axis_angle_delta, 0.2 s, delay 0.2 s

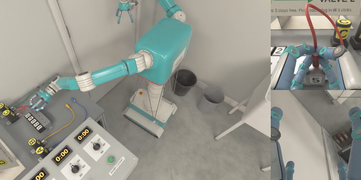R 393 -52 274, 0 0 -100, 0 100 0, 126, tips 0 -73 123, 72 0 123, 0 72 123, -72 0 123. L 454 813 75, 7 98 -18, 72 7 69, 11, tips 0 10 122, 11 0 122, 0 -15 123, -15 0 123. Base. Camera -315 883 982, 30 -49 -82, -82 -56 4

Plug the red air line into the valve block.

right position: 0.0 0.0 0.0
left position: 0.0 -0.1 0.2; rotation: 0.52 -0.78 0.35 0.2; gripper: 2.4; thumb: 0.0 1.1 0.1; index: 0.9 0.0 0.1; middle: 0.0 -0.5 0.0; ring: -0.6 0.0 0.0
base: 0.0 0.0 0.0
